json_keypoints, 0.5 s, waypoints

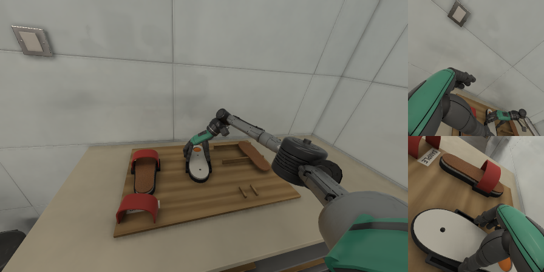R 621 -337 846, -10 4 -99, 45 89 -1, 82, tips 15 -4 125, 20 92 128, 4 92 126, -13 94 122, -27 92 108. L 566 156 1194, -3 -97 -23, -100 2 3, 96, tips 15 12 123, 21 -106 124, 4 -106 125, -13 -107 122, -28 -104 102. Head -31 21. Camera 159 -48 1275, 72 -49 -49, -51 -85 9
{"right": {"points": [633.1, -342.4, 965.3, 598.6, -382.6, 846.2, 644.3, -291.9, 845.7], "thumb": [14.8, -4.5, 125.2], "index": [20.1, 92.0, 127.9], "middle": [3.6, 92.0, 126.0], "ring": [-12.7, 94.5, 122.1], "little": [-26.9, 91.6, 108.3]}, "left": {"points": [568.9, 272.3, 1221.5, 507.9, 156.6, 1195.7, 623.8, 154.6, 1191.7], "thumb": [15.1, 12.0, 123.1], "index": [21.1, -105.6, 124.2], "middle": [4.0, -106.2, 125.3], "ring": [-12.6, -106.9, 121.5], "little": [-28.1, -104.4, 102.2]}, "head": [-0.547, 0.368]}

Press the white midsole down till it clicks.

{"right": {"points": [606.5, -381.2, 975.2, 572.3, -427.9, 856.1, 620.8, -327.2, 855.2], "thumb": [14.9, -7.0, 124.3], "index": [20.4, 99.6, 126.0], "middle": [3.6, 101.5, 125.6], "ring": [-12.7, 101.5, 122.1], "little": [-28.3, 101.1, 104.4]}, "left": {"points": [568.9, 272.1, 1221.5, 507.9, 156.4, 1195.7, 623.8, 154.4, 1191.7]}}
